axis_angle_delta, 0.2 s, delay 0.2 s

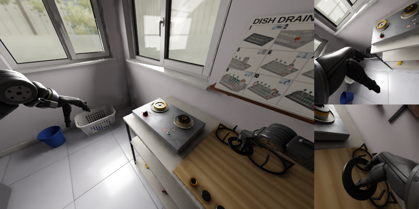R 551 -310 913, 0 0 -100, 99 -12 0, 32, tips 15 6 107, 13 65 108, 5 36 62, -8 34 56, -18 33 50. L 387 416 1086, 0 0 -100, -100 0 0, 81, tips 13 10 103, 18 -89 104, 3 -90 105, -11 -90 102, -24 -88 86. Base. Camera 139 20 1373, 80 19 -56, 23 -97 0

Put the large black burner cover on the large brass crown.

right position: -0.1 0.0 0.1; rotation: -0.86 -0.50 -0.12 0.1; gripper: 8.1; thumb: 0.0 -4.1 -1.8; index: -0.1 4.8 -2.0; middle: 0.0 0.0 0.1; ring: 0.0 0.0 0.0; little: 0.0 0.1 -0.1
left position: -0.1 0.0 0.0; rotation: -0.64 -0.77 -0.07 0.1
base: 6.1 10.9 2.9
